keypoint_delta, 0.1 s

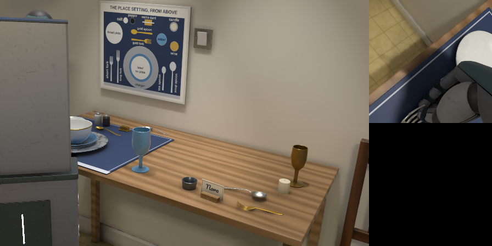R -575 558 1662, -22 79 -57, 30 61 74, 0, tips 16 40 124, 21 52 124, 4 52 125. Base. Camera 583, 2 29 96, 100 -6 0

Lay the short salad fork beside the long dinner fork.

R500500500500499501500499501t501504499i500497499m500499499 B500500500
